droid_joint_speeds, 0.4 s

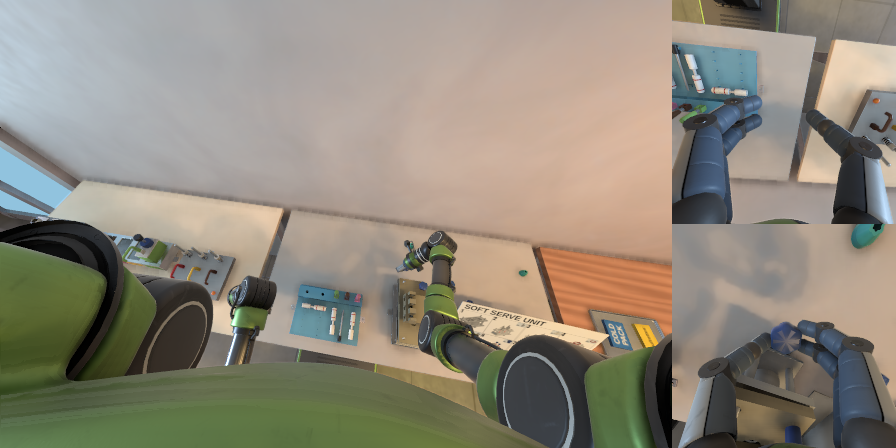R joints 11 10 67 31 -101 45, 481 -238 74, 8 3 -100, 52 -86 1, 25, tips 0 -21 145, 12 23 147, -12 21 146. L joints 2 -43 137 -40 -92 -94, 198 295 238, 0 0 -100, 0 100 0, 48, tips 0 33 145, 12 -32 146, -12 -32 147. Torso joints 838. Base. Camera 98 11 1022, 50 8 -86, 16 -99 0

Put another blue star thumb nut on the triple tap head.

[-0.28, -0.27, 0.58, -0.44, -0.15, -0.87, 0.92, 0.000, 0.002, -0.001, 0.000, -0.004, -0.002, 0.000, -0.002, -0.001, 0.00, 0.00, 0.00, 0.00, 0.00, 0.00, 0.62, 0.000, 0.000, 0.000, 0.000, 0.000, 0.000, 0.000, 0.000, 0.000, 0.000, 0.000, 0.000, 0.000]
